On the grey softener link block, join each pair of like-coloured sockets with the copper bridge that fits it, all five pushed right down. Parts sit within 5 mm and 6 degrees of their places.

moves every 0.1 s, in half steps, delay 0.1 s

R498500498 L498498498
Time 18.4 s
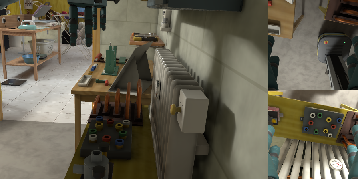C517 R468517420500600500481500598112t519434631i519566631m481566631r481434631e433474353 L463517540500600500519500402112t519566631i519434631m481434631r481566631e391474561

B504500506
B514500520
B524499534
B526499537
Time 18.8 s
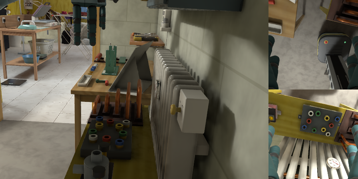C517 R472516425500600500477500597112t519434631i519566631m481566631r481434631e437474356 L462516544500600500523500403112t519566631i519434631m481434631r481566631e390474562

B520499528
hold
hold
hold
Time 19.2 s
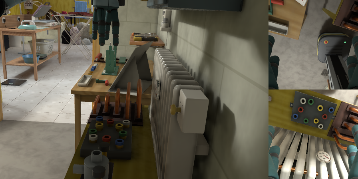C517 R482517435499600500471500596112t519434631i519566631m481566631r481434631e452474364 L465517553499600500529500404112t519566631i519434631m481434631r481566631e389474566

hold
hold
hold
hold
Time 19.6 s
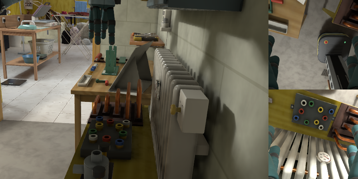C517 R480517434500600500471500596112t519434631i519566631m481566631r481434631e451474364 L463517552500600500529500404112t519566631i519434631m481434631r481566631e389474566

R494496499
hold
hold
hold
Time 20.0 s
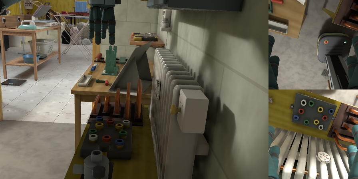C517 R480516434500600500471500596112t519434631i519566631m481566631r481434631e451474364 L463516552500600500529500404112t519566631i519434631m481434631r481566631e389474566

R497510510498494500500t500503500i500497500m500497500r500503500
R493520523496486499500t500512500i500488500m500488500r500512500
R488538544494474497500
R484552561491462495500t500511500i500489500m500489500r500511500
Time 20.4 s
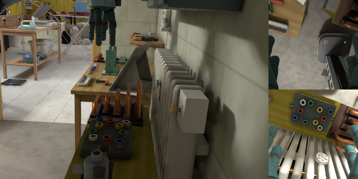C517 R480518436500600499467501594101t519442632i519559632m481559632r481441632e452474365 L463516552500600500529500404112t519566631i519434631m481434631r481566631e389474566

R479564575489456493500t500511499i500490499m500490499r500510499
R478568581489452491500t500511500i500489500m500489500r500511500
R476570584489450491500t500511500i500489500m500489500r500511500
R478572581489450491500t500512500i500488500m500488500r500512500
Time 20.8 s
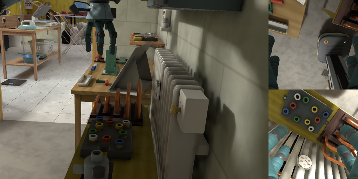C517 R477528448504600493446509584075t519455631i519547631m481547631r481453631e457475375 L463516552500600500529500404112t519566631i519434631m481434631r481566631e389474566

R478572581491450491500t500512500i500489500m500489500r500511500
R478572581491450489500t500506500i500489500m500489500r500511500
R478572583493450489500t500505500i500495500m500495500r500505500
R478572583492450487500t500503500i500495500m500495500r500505500
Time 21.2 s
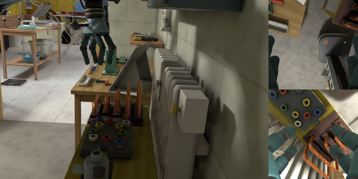C517 R474540461512599489426516565051t519467631i519534631m481534631r481466631e460477389 L463516552500600500529500404112t519566631i519434631m481434631r481566631e389474566

R478574581494450487500t500503499i500496499m500496499r500504499
R478572581494450487500t500508499i500488498m500488498r500512498
R478572581496450486500t500502499i500496499m500496499r500504499
R478572581496450486500t500499500i500501500m500501500r500499500e488528582
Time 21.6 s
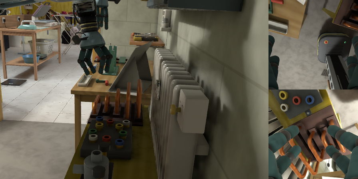C517 R472551474521597488413524542038t519473630i519527630m481527630r481473630e461481404 L463516552500600500529500404112t519566631i519434631m481434631r481566631e389474566

R478576581498448484500t500497501i500504501m500504501r500496501
R478580579498450484500
R479590575500452486500
R482596567502456488500
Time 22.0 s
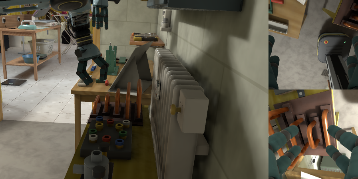C517 R469564488531595493407532516043t519471631i519529631m481529631r481471631e459486417 L463516553500600500529500404112t519566631i519434631m481434631r481566631e389474566

R486590548503468490500
R492574529503480494500
R496546513501490496500
R499524504
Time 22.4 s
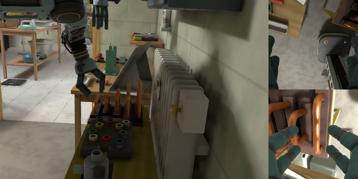C517 R467578496536593499407536500043t519471631i519529631m481529631r481470631e456494426 L463516553500600500529500404112t519566631i519434631m481434631r481566631e389474566

hold
hold
hold
hold
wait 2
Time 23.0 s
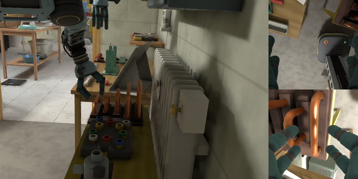C517 R467580496537593500407537499043t519471631i519529631m481529631r481470631e456496427 L463516552500600500529500404112t519566631i519434631m481434631r481566631e389474566

R499496496
hold
hold
R498498496
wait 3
R500506498t500505500i500495500m500495500r500505500
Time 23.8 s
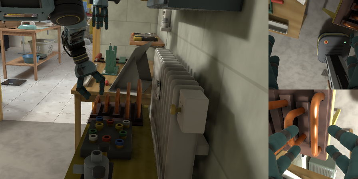C517 R467579496537593500407537499043t519471631i519529631m481529631r481470631e456496427 L463516552500600500529500404112t519566631i519434631m481434631r481566631e389474566

R502514498
R504520499t500506500i500495500m500495500r500505500
R506520499t500503499i500497499m500497499r500503499
R506520499t500508498i500488497m500488497r500512497
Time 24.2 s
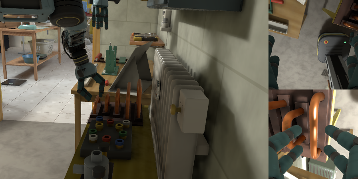C517 R467582496537593500407537499033t519476631i519525631m481525631r481475631e456497427 L463516552500600500529500404112t519566631i519434631m481434631r481566631e389474566

R506520497t500503499i500496499m500496499r500504499
R506516497t500506499i500490498m500490498r500510498
R506512497t500497501i500504501m500504501r500496501
hold
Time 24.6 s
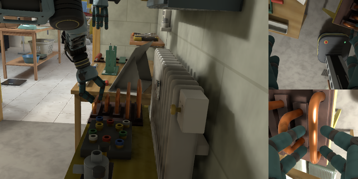C517 R468585496537593500407537499019t519482630i519517629m481517629r481483629e456499428 L463516552500600500529500404112t519566631i519434631m481434631r481566631e389474566

hold
hold
Ri500501501m500501501r500499501
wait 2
R500502498t500509500i500493500m500493500r500510500
Rt500506498i500491497m500491497r500509497
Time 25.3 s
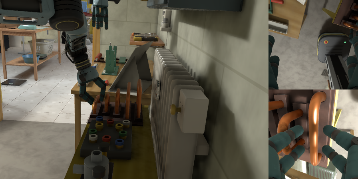C517 R469585496537593500407537499029t519478631i519522631m481522631r481478631e456500428 L463516552500600500529500404112t519566631i519434631m481434631r481566631e389474566

R500502498t500503500i500496500m500496500r500504500
Rt500504500i500496500m500496500r500504500
Rt500502501r500502501
Rt500503501i500497501m500497501
